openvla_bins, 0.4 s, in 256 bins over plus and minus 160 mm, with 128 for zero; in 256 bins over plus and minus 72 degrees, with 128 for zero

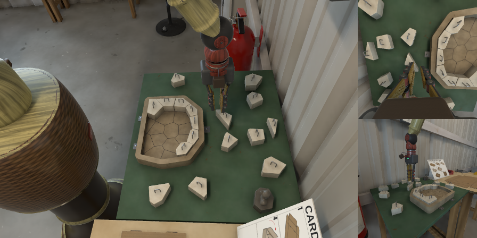R 128 -48 882, 12 60 79, -99 10 8, 18. Base. Camera 780, -9 -60 -80

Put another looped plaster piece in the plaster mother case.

212 140 110 127 127 123 35 128 128 128
